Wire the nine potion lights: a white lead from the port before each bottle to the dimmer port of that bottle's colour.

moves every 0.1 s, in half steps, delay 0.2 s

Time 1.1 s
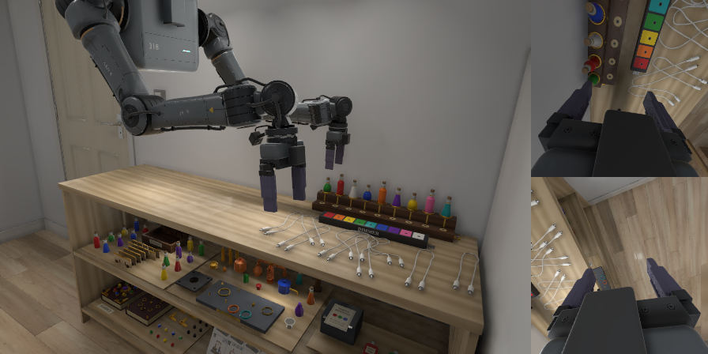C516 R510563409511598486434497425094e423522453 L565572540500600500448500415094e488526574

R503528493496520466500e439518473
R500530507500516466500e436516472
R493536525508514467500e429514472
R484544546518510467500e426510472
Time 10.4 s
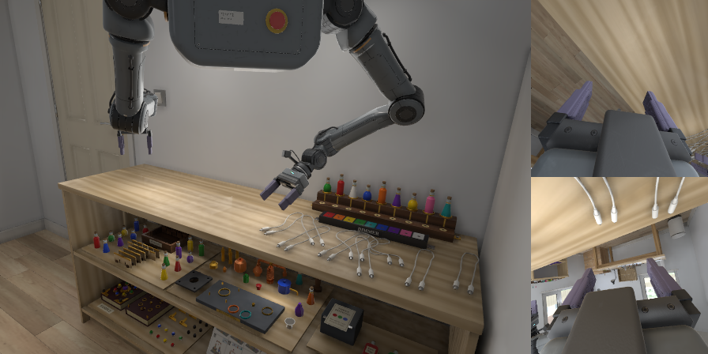C516 R506593495433558453557500418094e602512491 L371572568500600500598500521094e399525489

hold
R500538493500502500460
R498576487500502500460
R497580485500502500460
R498564494500502500500
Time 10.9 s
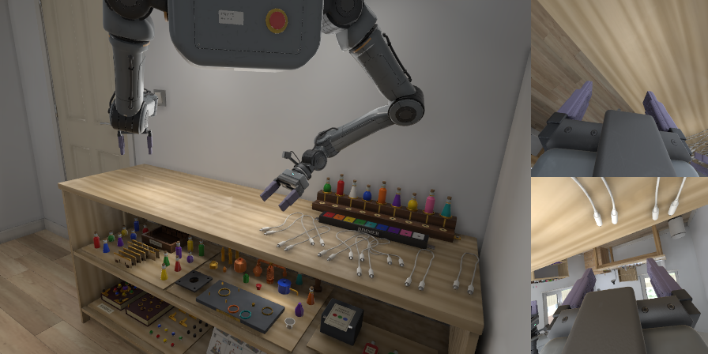C516 R506596495433558454556500417094e601513491 L371572568500600500598500521094e399525489

R502544499
R500526500500500500460
R500512500502500499460
R500502500502500499466
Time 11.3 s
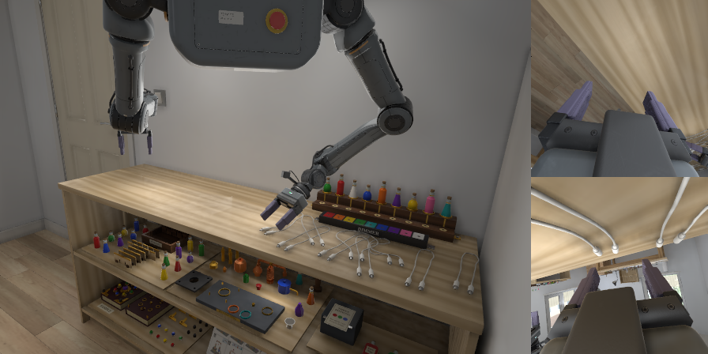C516 R505610493432557454555500417072e594519490 L371572568500600500598500521094e399525489

R502500499500500500500
hold
R500500500
hold
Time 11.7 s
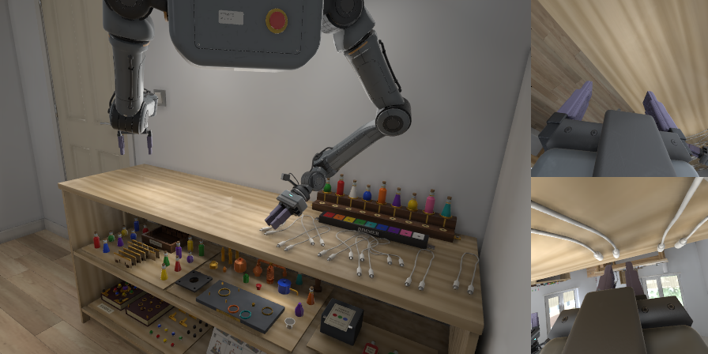C516 R506612493432557455555500417023e593520490 L371572568500600500598500521094e399525489

R500502500
R501514502500502500500
R502528503500504500500
R501528502
R500522500
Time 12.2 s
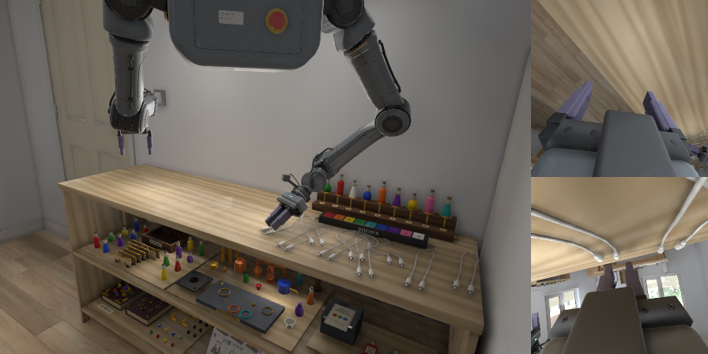C516 R506613493431557455555500416023e593520490 L371572568500600500598500521094e399525489

hold
hold
R500502500
hold
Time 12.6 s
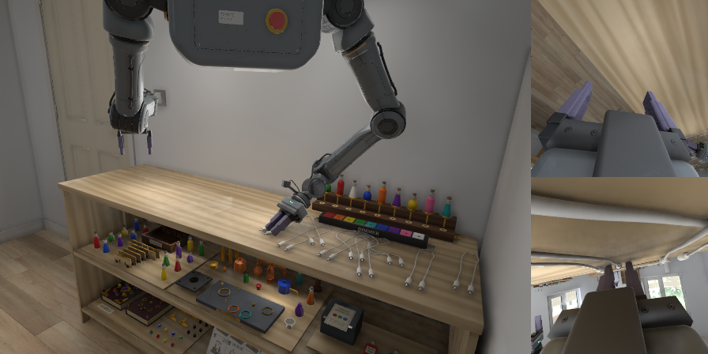C516 R506618493431557456554500416023e590522490 L371572568500600500598500521094e399525489

R500502500500500500477
hold
hold
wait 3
R498498501503500498500
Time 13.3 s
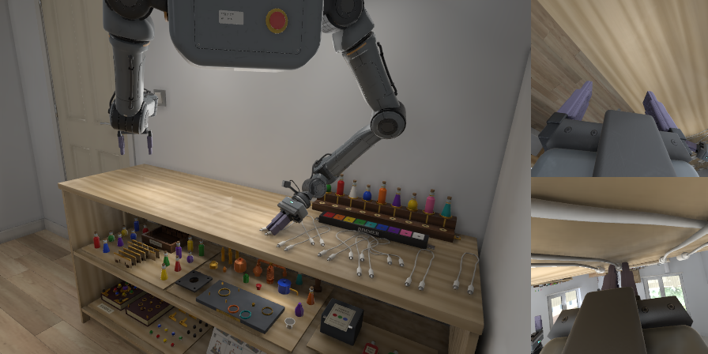C516 R506618493431557456554500416010e590522491 L371572568500600500598500521094e399525489

R500482503513496491500
R503460505523490484500
R519452513529486482500
R534454520529486482500
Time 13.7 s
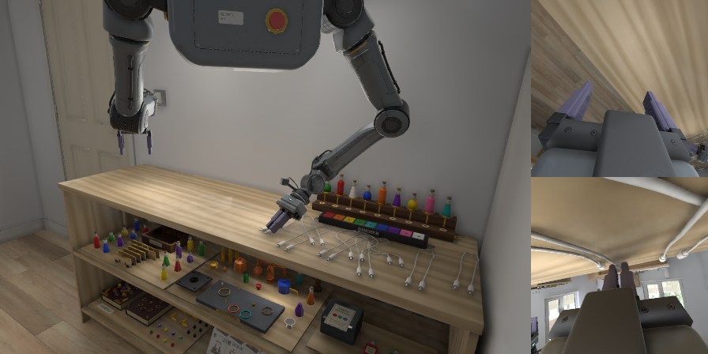C516 R506615493435563458556503417010e592521490 L371572568500600500598500521094e399525489

R546458526528486480500
R551460530529486479500
R554462530529486482500
R555464529529486482500
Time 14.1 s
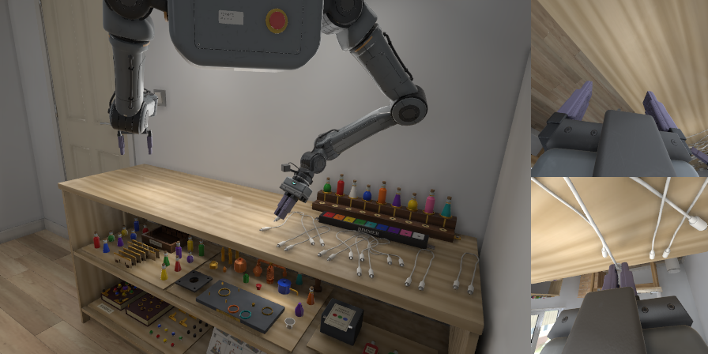C516 R514605498450580468566511426010e603512489 L371572568500600500598500521094e399525489

R554466530529486482500
R554470530528488480500
R555476529529488479500e529452509
R557480531530486481500
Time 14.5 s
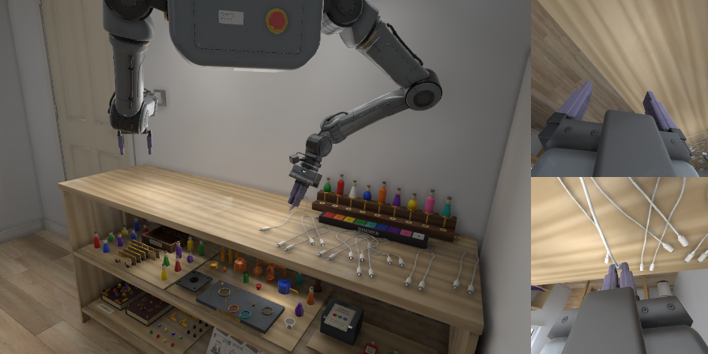C516 R526597505465592483575516436010e611501491 L371572568500600500598500521094e399525489

R559484531529486482500
R559488531528486480500
R558492530529486479500
R555498529530486481500
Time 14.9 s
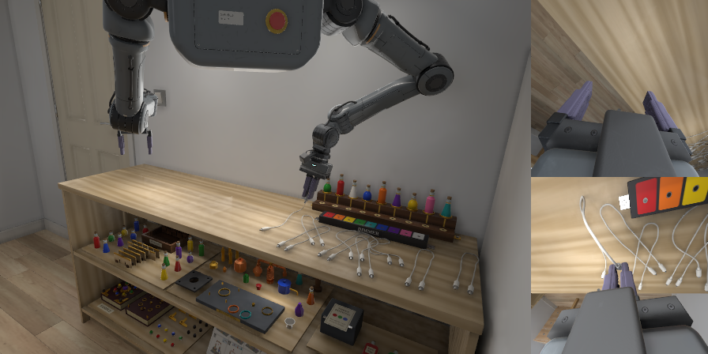C516 R539593512481598501584517448010e617490492 L371572568500600500598500521094e399526489

R554506528529488482500
R551514527529488482500
R546524523530486481500
R540534518530486481500
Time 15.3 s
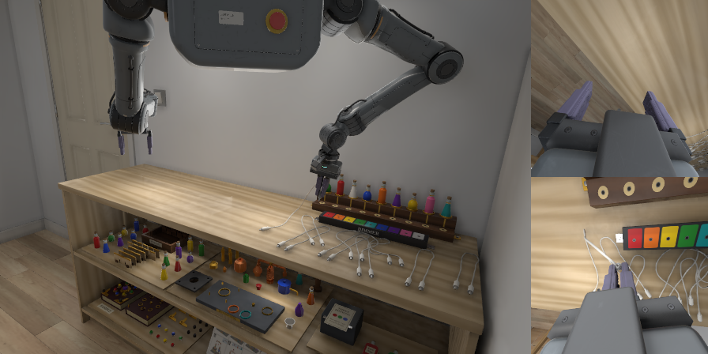C516 R551593518494598521591514461010e621482491 L371572568500600500598500521094e399526489

R528538512530488481500
R517538507530486481500
R508538501531486478500
R500534497529488479500
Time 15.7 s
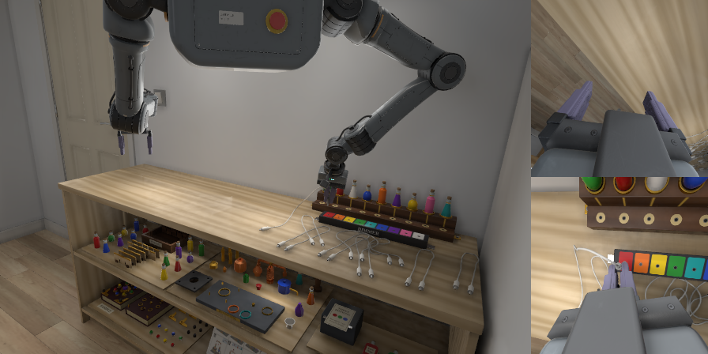C516 R559600522505591542596508473010e620487484 L371572568500600500598500521094e399526489

R497520495518492487500
hold
hold
hold
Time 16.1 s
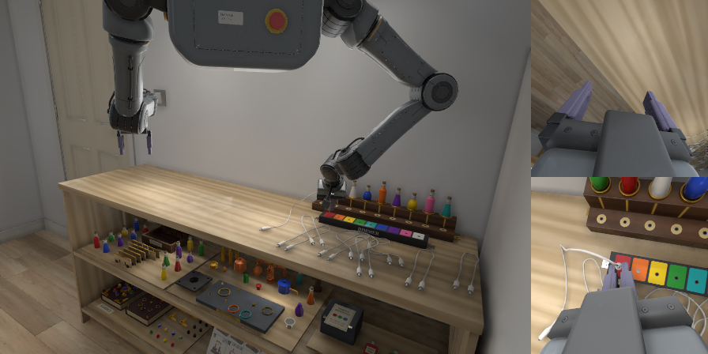C516 R560606521511582557598500481010e612502476 L371572568500600500598500521094e399526489

hold
hold
R498510501
R500518500501500502500
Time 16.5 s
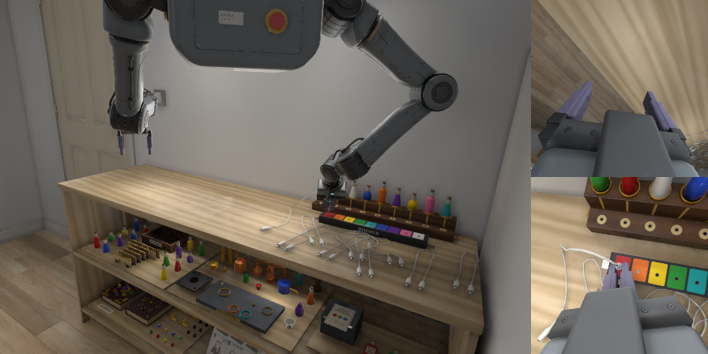C516 R560606521511582557598500481010e612502476 L371572568500600500598500521094e399526489

R499518498
R499516498
R498516497
R499518496
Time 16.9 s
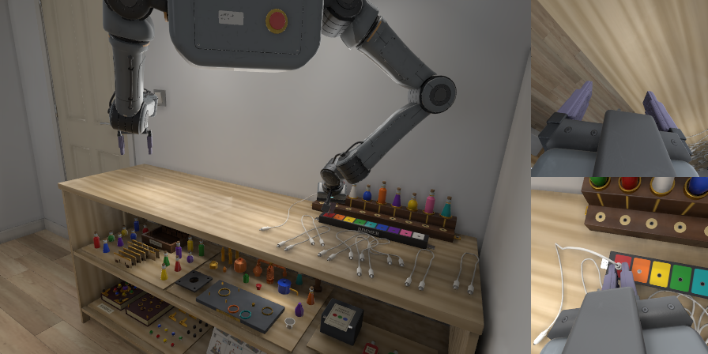C516 R560609521511581557598501481010e611504475 L371572568500600500598500521094e399526489

R498520494
R498520494
Re496504508
hold
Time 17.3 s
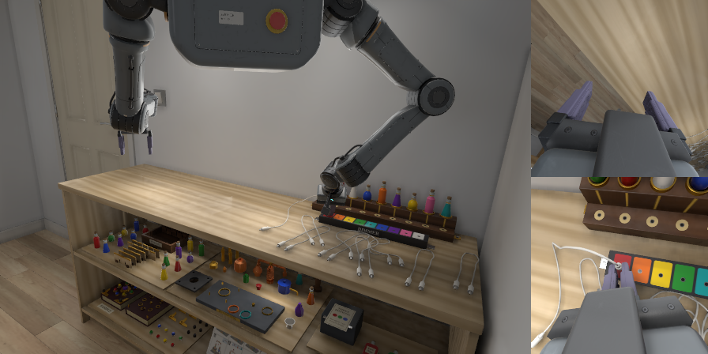C516 R560610521511580559598501481010e610505474 L371572568500600500598500521094e399526489

R499506498
R500500500
R498498501
hold
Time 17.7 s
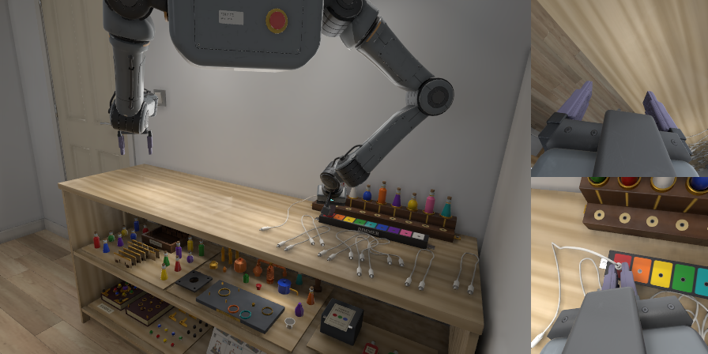C516 R560610521511581558598501481010e610505475 L371572568500600500598500521094e399525489

hold
R498498501500500500513
hold
hold
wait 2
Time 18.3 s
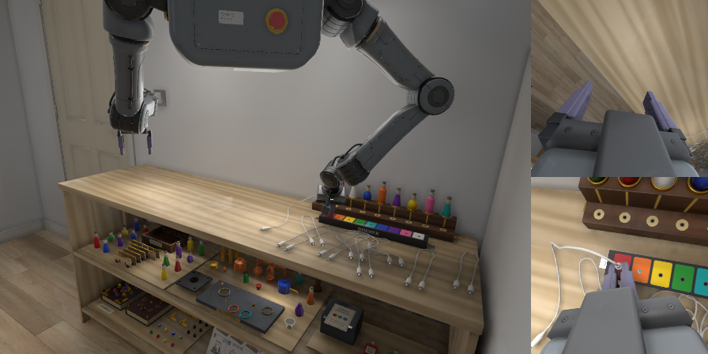C516 R560610521511581557598500481010e610505476 L371572568500600500598500521094e399525489

hold
R501496494491500501500
R499484488476498505500
R499474488467498506500
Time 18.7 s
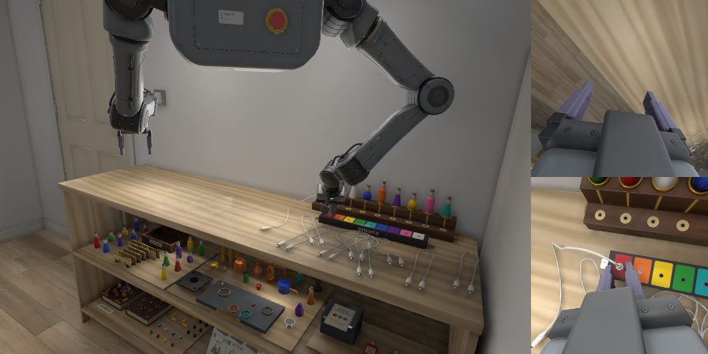C516 R559610521511582556598500481023e610504476 L371572568500600500598500521094e399525489

R498470487466498504500
R493470483466498504500
R492466481466500504500
R493464480466500504500
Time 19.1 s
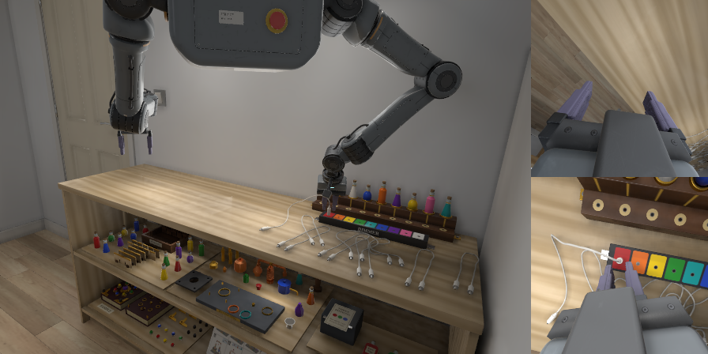C516 R559605518507593536598500482023e617493482 L371572568500600500598500521094e399525489

R493470473465498506500
R492478464463498507500
R489490461462500505500
R489504461459500505500
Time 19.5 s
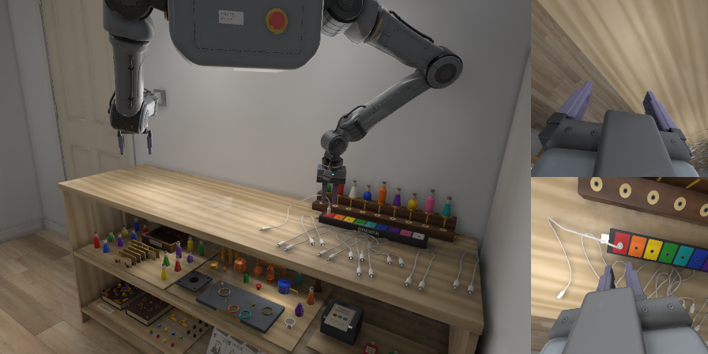C516 R557598513503599512599499483023e620485489 L371572568500600500598500521094e399525489

R487514458459498505500
R485518454462498505500
R483520453462500505500
R483520453462500505500
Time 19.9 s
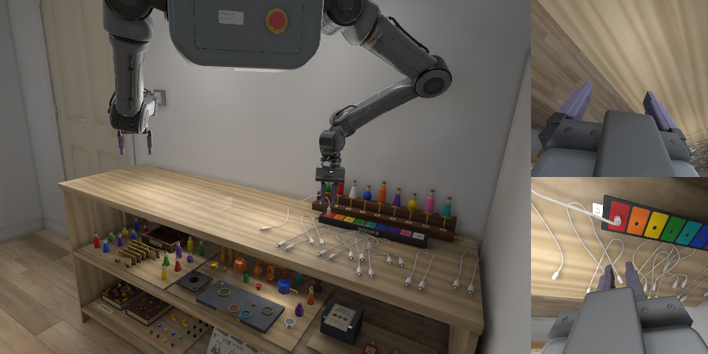C516 R554599504499599484599499485023e617491492 L371572568500600500598500521094e399525489

R483518453460498506500e468542521
R482518451462498505500e468534531
R483516453462498505500e467528536
R485516452463498507500e465526537
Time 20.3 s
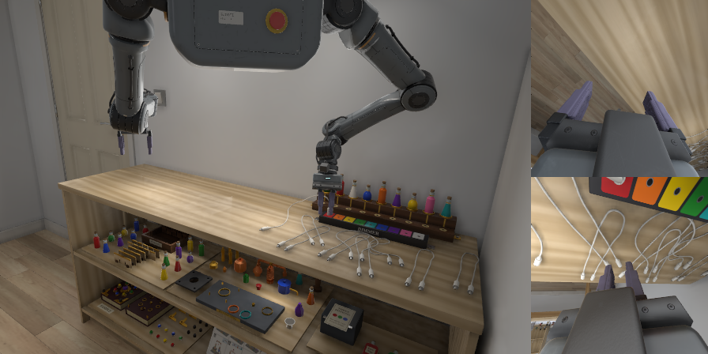C516 R551603494495590456599499486023e610501494 L371572568500600500598500521094e399526489

R486516456463500507500e461526538
R485516459462500505500e453530541
R490520473465498506500e444532545
R495524486466498504500e435532549
